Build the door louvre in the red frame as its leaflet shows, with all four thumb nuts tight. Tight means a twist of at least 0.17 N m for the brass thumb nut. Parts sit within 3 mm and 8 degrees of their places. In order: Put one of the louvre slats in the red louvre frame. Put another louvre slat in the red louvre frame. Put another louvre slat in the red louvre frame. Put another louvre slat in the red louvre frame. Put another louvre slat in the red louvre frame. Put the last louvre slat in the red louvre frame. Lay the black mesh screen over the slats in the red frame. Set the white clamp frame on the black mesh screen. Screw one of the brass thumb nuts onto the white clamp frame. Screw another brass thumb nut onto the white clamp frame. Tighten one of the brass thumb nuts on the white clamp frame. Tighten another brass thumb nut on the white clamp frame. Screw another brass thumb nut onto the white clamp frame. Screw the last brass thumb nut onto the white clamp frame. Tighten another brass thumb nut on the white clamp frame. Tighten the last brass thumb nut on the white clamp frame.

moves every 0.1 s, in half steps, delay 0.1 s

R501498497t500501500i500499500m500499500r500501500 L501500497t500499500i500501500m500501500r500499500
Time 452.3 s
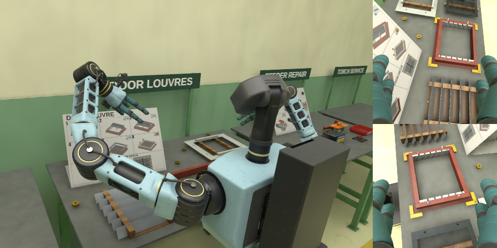C520 R577602538431565470461500592112t519434631i519566631m481566631r481434631e650627523 L457586503559568544566491425112t519566631i519434631m481434631r481566631e446592419

R501494497t500512500i500488500m500488500r500512500 L501494497t500488500i500512500m500512500r500488500
R501484497 L501484497t500488500i500512500m500512500r500488500
R501480497t500511499i500489499m500489499r500511499 L501480497t500489500i500511500m500511500r500489500
Rt500511499i500490499m500490499r500510499 Lt500489500i500511500m500511500r500489500
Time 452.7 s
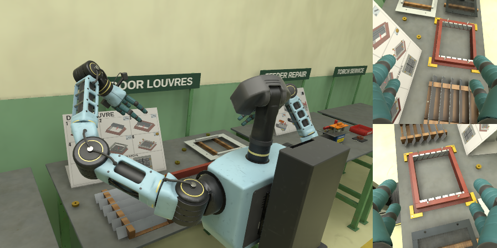C520 R577601538431565470461501592092t519446631i519554631m481554631r481446631e650625523 L457585503559568544566491425092t519554631i519445631m481445631r481555631e447591420

Rt500512500i500489500m500489500r500511500 Lt500489500i500511500m500511500r500489500
Rt500513500i500488500m500488500r500512500 Lt500489500i500511500m500511500r500489500
Rt500513500i500488500m500488500r500512500 Lt500489500i500511500m500511500r500489500
Rt500512500i500488500m500488500r500512500 Lt500489500i500511500m500511500r500489500
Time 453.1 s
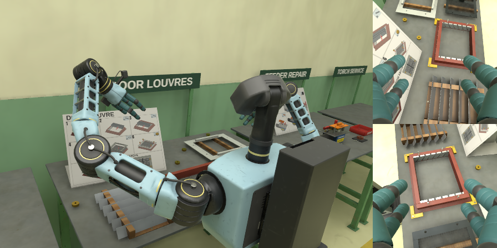C520 R577600538431565470461501592063t519462631i519541631m481541631r481459631e650624523 L457584503559568544566491425066t519540631i519458631m481458631r481542631e447591420

Rt500512500i500488500m500488500r500512500 Lt500489500i500511500m500511500r500489500
Rt500511500i500488500m500488500r500512500 Lt500488500i500512500m500512500r500488500
Rt500505500i500489500m500489500r500511500 Lt500488500i500512500m500512500r500488500
R501498494t500504500i500495500m500495500r500505500 L501498494t500487499i500513499m500513499r500487499
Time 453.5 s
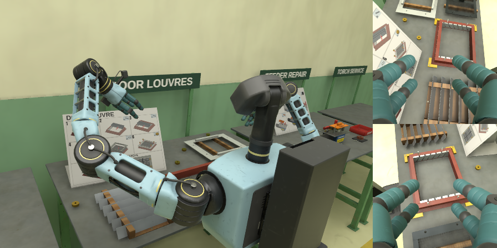C520 R577600538431565470461501592035t519475631i519526631m481526631r481474631e650624523 L457584503559568544566491425034t519523632i519473632m481473632r481527632e447591420

Rt500501500 Lt500494499i500513499m500513499r500487499
Rt500506499i500493498m500493498r500507498 Lt500494500i500506500m500506500r500494500
Rt500501500i500498500m500498500r500502500 Li500505500m500505500r500495500
Rt500504499i500493498m500493498r500507498 Lt500498499i500504499m500504499r500496499
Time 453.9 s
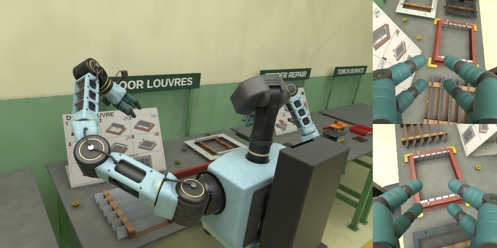C520 R577600537431565470461501592027t519479631i519522630m481522630r481478630e650624523 L457583502559568544566491425019t519516631i519482631m481482631r481518631e447591420

Rt500498501i500501501m500501501r500499501 Lt500492497i500514495m500514495r500486495
Lt500497499i500505499m500505499r500495499
Lt500493498i500508497m500508497r500492497
R501494497t500499500i500501500m500501500r500499500 L501494497t500504502i500495503m500495503r500505503
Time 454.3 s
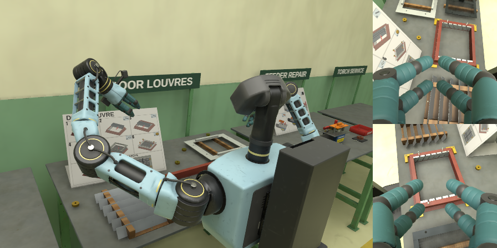C520 R577600537431565470461501592029t519477631i519523631m481523631r481477631e650624523 L457583502559568544566491425005t519511629i519490629m481490629r481510629e447591420

R501488497e500486500 L501488497t500504502i500495502m500495502r500505502e501488502
R501478497e500478500 L501478497e500478500
R501468497e500468500 L501468497e500468500
R501458497e500458500 L501458497e500458500
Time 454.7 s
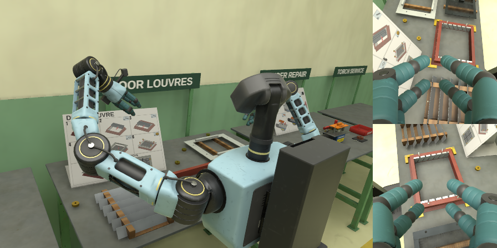C520 R577597537431565470461501592030t519477631i519523631m481523631r481477631e650621523 L457581502559568544566491425013t519515631i519486631m481486631r481514631e447588420

R501448497e500448500 L501448497e501450502
R501440497e501438502 L501440497e502442503
R501430497e504430502 L501432497e504438507
R501434497e503432501 L501434497e504440507
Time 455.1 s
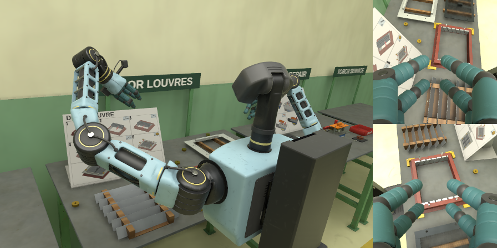C520 R577588537431565470461501592030t519477631i519523631m481523631r481477631e650613524 L457572502559568544566491425013t519515631i519485631m481485631r481515631e447580420

R501438497e501438502 L501438497e502442503
R501440497e500440500 L501440497e501444502
R501442497e500442500 L501440497e500442500
R501440497e500440500 L499440496e500442500
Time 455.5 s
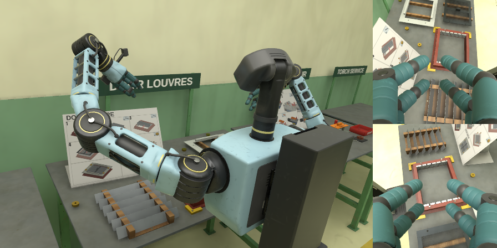C520 R577578537431565470461501592030t519477631i519523631m481523631r481477631e651603524 L457562502559568544566491425013t519515631i519485631m481485631r481515631e447570421

R501440497e500440500 L499440496e500442500
R501438497e500438500 L501440497e501440502
R501438497e500436500 L501438497e501440502
R501436497e500436500 L501436497e501438502
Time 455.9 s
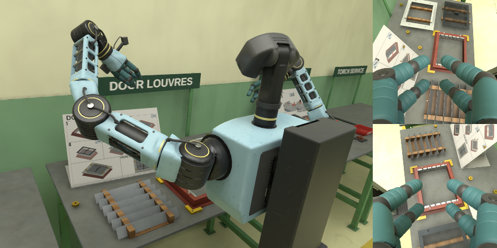C520 R577568537431565470461501592030t519477631i519523631m481523631r481477631e651593524 L457552502559568544566491425013t519515631i519485631m481485631r481515631e447561420

R501436497e500436500 L502436496e501438502
R501438497e500438500 L502438496e501440502
R499442496e500440500 L501442497e500442500
R499440496e500440500 L501440497e501440502
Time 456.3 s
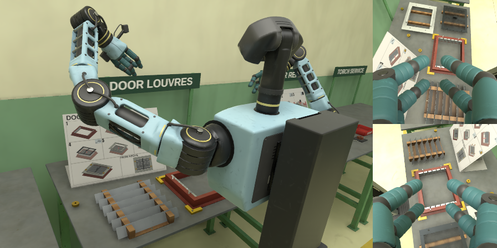C520 R577558537431565470461501592030t519477631i519523631m481523631r481477631e651584524 L457542502559568544566491425013t519515631i519485631m481485631r481515631e447551420

R501442497e500442500 L501442497e501442502
R501442497e500442500 L501442497e501444502
R501442497e500440500 L499442496e501442502
R501442497e500442500 L499442496e501444502
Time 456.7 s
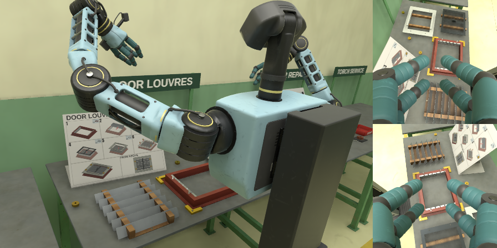C520 R577549537431565470461501592030t519477631i519523631m481523631r481477631e651575524 L457533502559568544566491425013t519515631i519485631m481485631r481515631e447542420

R501440497e500440500 L499442496e501442502
R501444497e500442500 L501444497e501444502
R501442497e500442500 L501444497e501444502
R501444497e500442500 L502442496e501444502
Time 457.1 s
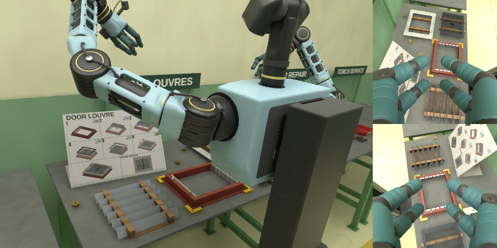C520 R577540537431565470461501592030t519477631i519523631m481523631r481477631e651566524 L457524502559568544566491425013t519515631i519485631m481485631r481515631e447533420

R501442497e500442500 L502442496e501444502
R499444496e500444500 L502444496e499444503
R499442496e500442500 L501444497e499444503
R499440496e500440500 L501442497e499442503
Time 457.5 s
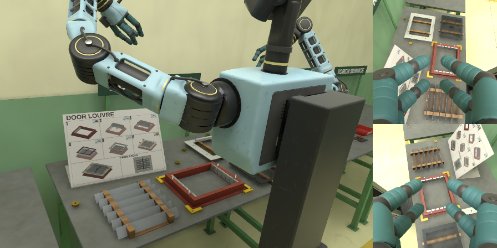C520 R577533537431565470461501592030t519477631i519523631m481523631r481477631e651557524 L457516502559568544566491425013t519515631i519485631m481485631r481515631e447524420

R501438497e500438500 L499438496e501438502
R501438497e500438500 L499438496e501440502
R502440496e500440500 L499440496e501440502
R502446496e500444500 L501444497e500444500
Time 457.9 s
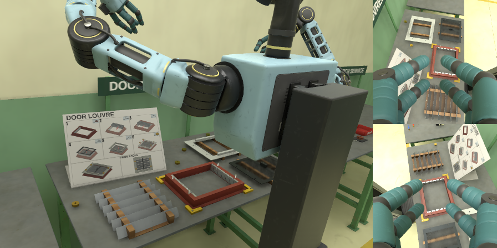C520 R577522537431565470461501592030t519477631i519523631m481523631r481477631e650548524 L457506502559568544566491425013t519515631i519485631m481485631r481515631e447515420

R501452497e499452498 L501452497e499448498
R501462497e499460498 L502462496e498458497
R501472497 L502472496e499470498
R499482496
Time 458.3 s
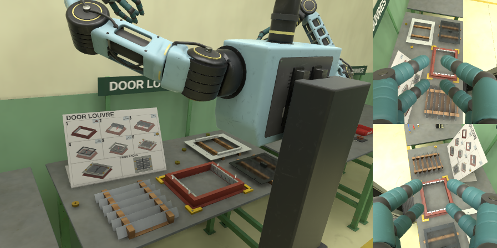C520 R577517537431565470461501592030t519477631i519523631m481523631r481477631e650541523 L457501502559568544566491425013t519515631i519485631m481485631r481515631e447508420

hold
hold
hold
hold
R502498496
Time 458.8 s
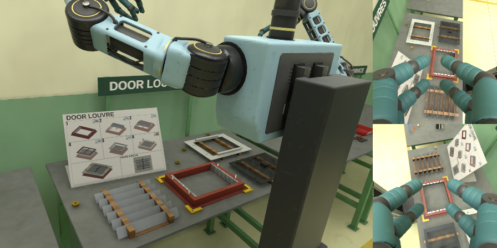C520 R577516537431565470461501592030t519477631i519523631m481523631r481477631e650540523 L457500502559568544566491425013t519515631i519485631m481485631r481515631e447507420

L502500499500496493500
L504506502498490479500
L507514507494480458500
L507520510489470433500
L505522511480458405500e478562457
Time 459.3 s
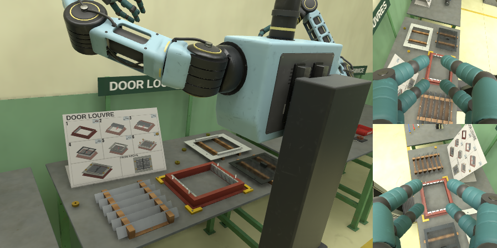C520 R577516537431565470461501592030t519477631i519523631m481523631r481477631e650540523 L459502504568554549570472434013t519515631i519485631m481485631r481515631e445511418

L497522509469448377500
L481522508453440349500
L456528503436436320500
L423540496419436295500
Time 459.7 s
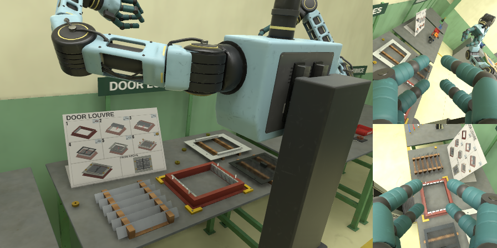C520 R577516537431565470461501592030t519477631i519523631m481523631r481477631e650540523 L456504507576509565537412469014t519515631i519485631m481485631r481515631e442524406

L388568490407438269500
L355612481398440248500
L340670465394440232500
L343734441394438220500
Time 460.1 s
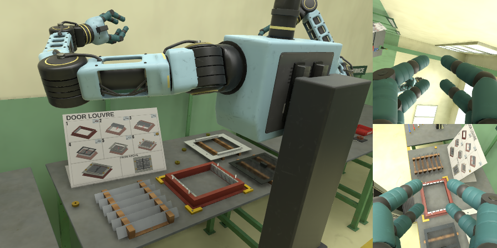C520 R577516537431565470461501592030t519477631i519523631m481523631r481477631e650540523 L433520505532476592420441512014t519515631i519485631m481485631r481515631e445535386

L372794408397428218500
L420838366402416222500
L484856324403400238500
L549844285403390260500
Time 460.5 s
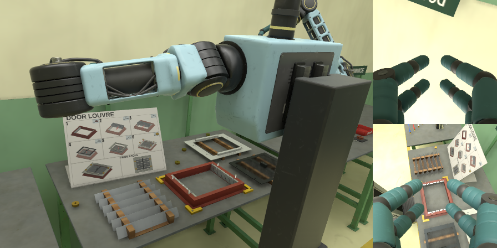C520 R577516537431565470461501592030t519477631i519523631m481523631r481477631e650540523 L418572486482527595438571468014t519515631i519485631m481485631r481515631e452531368

Re500500500 L611804258402384287500e534422446
L653748250401384318500e525420469
L673684258402392352500
L670624286408406383500
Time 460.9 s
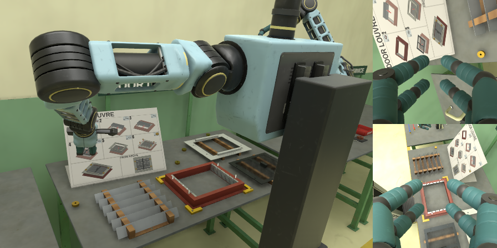C520 R577516537431565470461501592030t519477631i519523631m481523631r481477631e650540523 L439612447492584553544551426014t519515631i519485631m481485631r481515631e457518360

L648576325421426411500
L614542372439446437500e502464506
L571520419460468462500e498476508
L539508457e499488503
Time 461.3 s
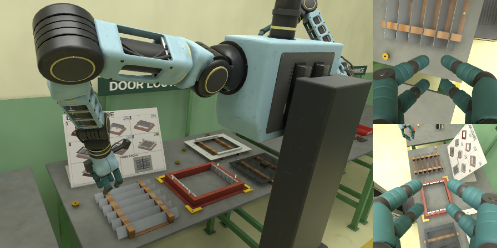C520 R577516537431565470461501592030t519477631i519523631m481523631r481477631e650540523 L456619428510596526574511434014t519515631i519485631m481485631r481515631e458511361

Le500498500
hold
hold
hold
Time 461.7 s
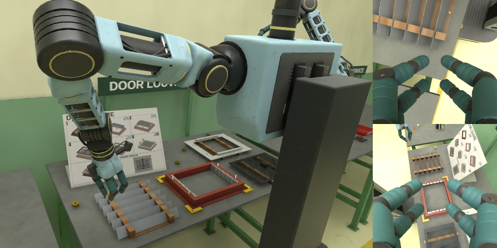C520 R577516537431565470461501592030t519477631i519523631m481523631r481477631e650540523 L458620425513597522576505435014t519515631i519485631m481485631r481515631e458511361

hold
B502499497
B508494486
B518488470
B527481454
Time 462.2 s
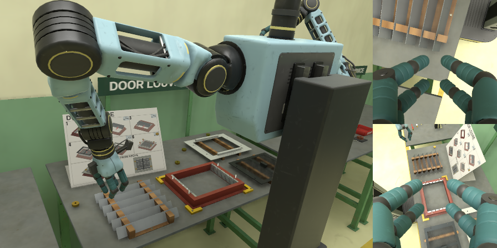C520 R581515538430566473465500593030t519477631i519523631m481523631r481477631e654540524 L457620432514597522573506432014t519515631i519485631m481485631r481515631e455511370

L501498512 B534475441
B539471433
B541469429
B540469430
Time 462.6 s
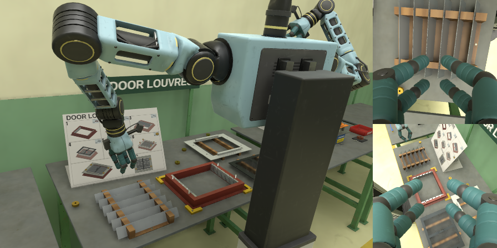C520 R605516559425566488485501599030t519477631i519523631m481523631r481477631e671540526 L461620480518597518557505418014t519515631i519485631m481485631r481515631e446511411

B536472435
B531477445
B524483459
B514490475
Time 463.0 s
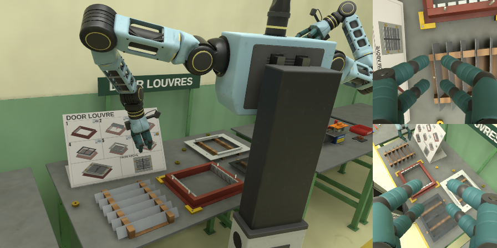C520 R624516566424565499499501600030t519477631i519523631m481523631r481477631e685541524 L470619508520597515545505411014t519515631i519485631m481485631r481515631e445511447

hold
hold
hold
hold
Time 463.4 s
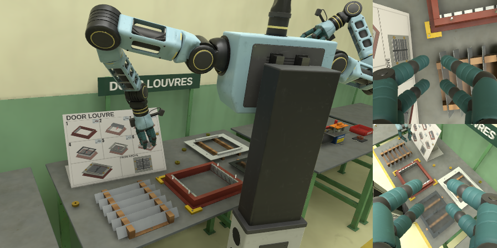C520 R625515565424566500500500600030t519477631i519523631m481523631r481477631e687540524 L471620510520597515544505410014t519515631i519485631m481485631r481515631e446511451

hold
hold
hold
hold
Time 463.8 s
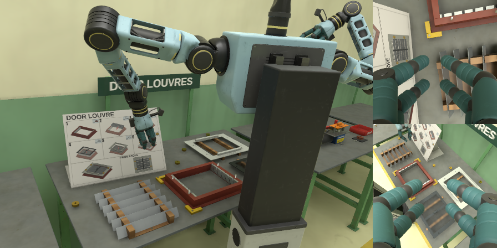C520 R625516566424565500500501600030t519477631i519523631m481523631r481477631e687540524 L471620511520597515544505410014t519515631i519485631m481485631r481515631e445511451

hold
hold
hold
hold
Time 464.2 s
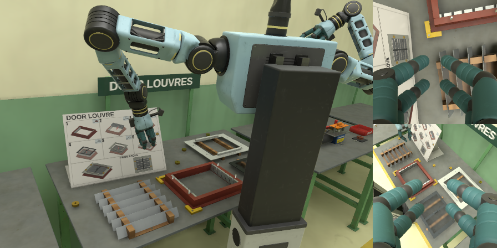C520 R625516565424566500500501600030t519477631i519523631m481523631r481477631e687540524 L471620510520597515544505410014t519515631i519485631m481485631r481515631e446511451

hold
L493508493496498501500
L483518482488496501500
L466536467477494501500
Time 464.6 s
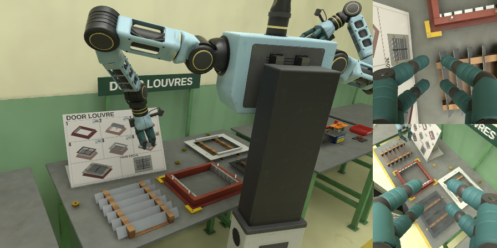C520 R625516566424565500500501600030t519477631i519523631m481523631r481477631e687540524 L469621509520597512545502411014t519515631i519485631m481485631r481515631e445512451

L449554455466490503500
L435570445458488502500
L429578439452488503500
L429582444450488500500
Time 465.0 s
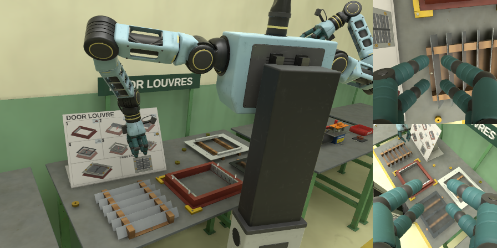C520 R625516566424565500500501600030t519477631i519523631m481523631r481477631e687540524 L459632501519598492550483415014t519515631i519485631m481485631r481515631e444521453

L435582452450490497500
L446582469452492493500
L457582485455494487500
L469580501457498483500
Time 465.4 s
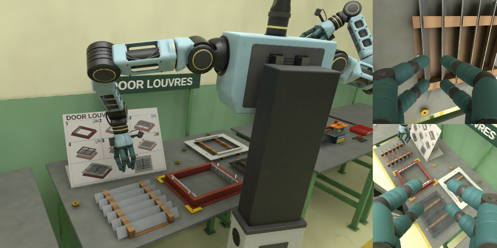C520 R625515566424565500500501600030t519477631i519523631m481523631r481477631e687540524 L451643496523593471553463423014t519515631i519485631m481485631r481515631e445540457

L481578508462500479500
L494572506472500483500
L504564499480500487500
L512554489
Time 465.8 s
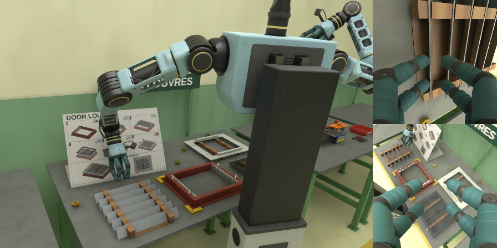C520 R625516566424566500500501600030t519477631i519523631m481523631r481477631e687540524 L449655496533583455548444432014t519515631i519485631m481485631r481515631e451559467

L513544484494502499500
L512534482
L508524487
hold
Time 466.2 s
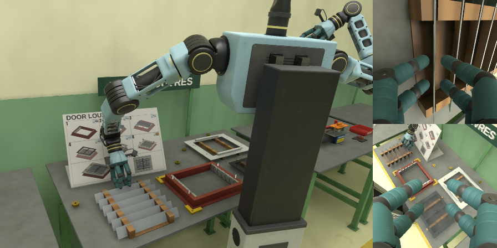C520 R625516565424565500500501600030t519477631i519523631m481523631r481477631e687540524 L451661494534581453547442433014t519515631i519485631m481485631r481515631e454563470

L502506496
hold
hold
hold
Lt500495500i500504500m500504500r500496500
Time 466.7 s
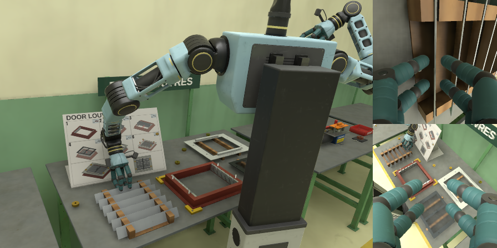C520 R625516566424565500500501600030t519477631i519523631m481523631r481477631e687540524 L451662494533582453547442433014t519515631i519485631m481485631r481515631e454563469

hold
Lt500495500i500504500m500504500r500496500
Lt500495500i500504500m500504500r500496500
Lt500495500i500504500m500504500r500496500
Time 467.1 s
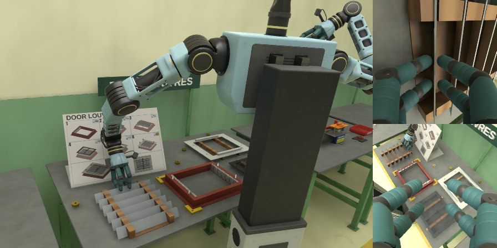C520 R625516566424565500500501600030t519477631i519523631m481523631r481477631e687540524 L451662494533582453547442433002t519508631i519490631m481490631r481510631e454563469

Lt500495499i500504500m500504500r500496500
L498494501t500500499i500504500m500504500r500496500
L496488505t500498499i500501500m500501500r500499500
L490474514t500490495i500512494m500512494r500489494
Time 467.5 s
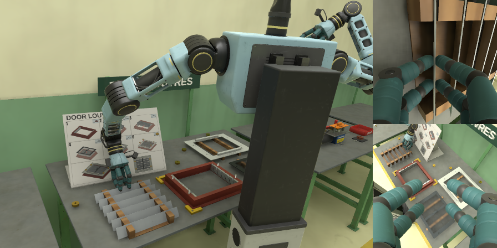C520 R625516566424565500500501600030t519477631i519523631m481523631r481477631e687540524 L451661494533582453547442433000t519507631i519492631m481492631r481508631e454563469

L482456524t500482491i500523486m500523486r500478486
L479442533t500479488i500529480m500529480r500472481
L479432540i500528481m500528481
L489436545r500474483
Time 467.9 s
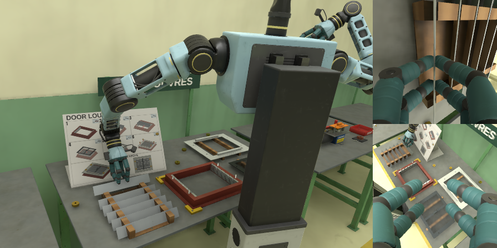C520 R625516566424565500500501600030t519477631i519523631m481523631r481477631e687540524 L448652500533582453547443433000t519505630i519493630m481494630r481505630e452560470

L507450543
L516468535t500481489
L514482522
hold
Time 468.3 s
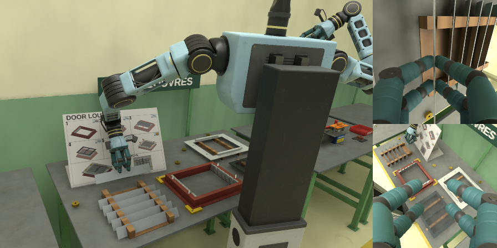C520 R625516566424565500500501600030t519477631i519523631m481523631r481477631e687540524 L449647505533582453547442433000t519505630i519493630m481494630r481505630e451558471

hold
L502498499
hold
hold
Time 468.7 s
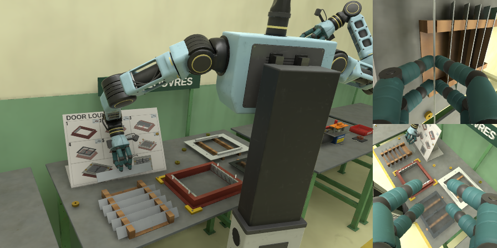C520 R625516566424565500500501600030t519477631i519523631m481523631r481477631e687540524 L450647505533582453547442433000t519505630i519493630m481494630r481505630e451559472

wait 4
L511498505
L527498516
L555498533
L580496548497500499500
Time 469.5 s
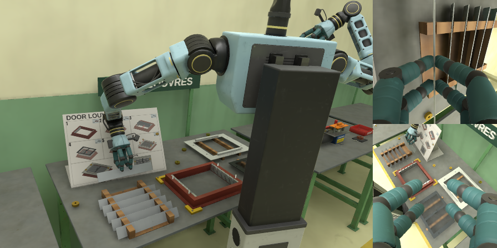C520 R625516566424566500500501600030t519477631i519523631m481523631r481477631e687540524 L452647507533582453547442433000t519505630i519493630m481494630r481505630e452559472

L601496562e519522536
L615494568
L621494574
L624494574500502500500
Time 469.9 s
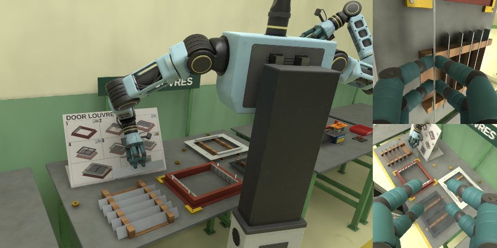C520 R625516566424566500500501600030t519477631i519523631m481523631r481477631e687540524 L470647518533581452547441434000t519505630i519493630m481494630r481505630e455563478

L624496574t500481490i500529481
L622496575499502498500
L622496575
L623494577497500499500
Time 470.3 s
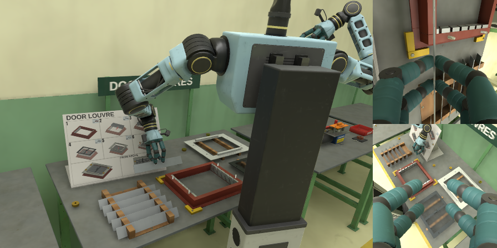C520 R625516566424566500500501600030t519477631i519523631m481523631r481477631e687540524 L487646528533581451546441434000t519505630i519493630m481494630r481505630e463569488

L624494574
L620496572
L609502560500502500500
L593510542
